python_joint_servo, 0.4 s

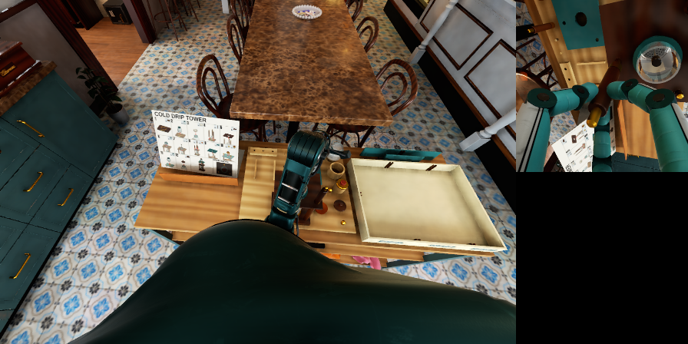R joints 33 22 135 -11 -104 -161, 429 -235 339, 28 -6 -96, -53 82 -21, 13, tips 0 -14 151, 13 8 151, -14 8 151. Torso joints 768. Base. Head -11 59. Camera 97 -13 868, 51 -10 -85, -19 -98 0
arm.servo_j([0.580, 0.384, 2.351, -0.184, -1.819, -2.806])
arm.gripper.move(0.013)
arm.move_thumb(0.000, -0.014, 0.151)
arm.move_index(0.013, 0.008, 0.151)
arm.move_middle(-0.014, 0.008, 0.151)
torso.move(0.768)
base.move(0.000, 0.000, 0.000)
head.move(-0.191, 1.024)

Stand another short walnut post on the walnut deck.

arm.servo_j([0.590, 0.340, 2.334, -0.166, -1.759, -2.788])
arm.gripper.move(0.022)
arm.move_thumb(0.000, 0.013, 0.134)
arm.move_index(-0.020, -0.010, 0.124)
arm.move_middle(0.020, -0.012, 0.122)
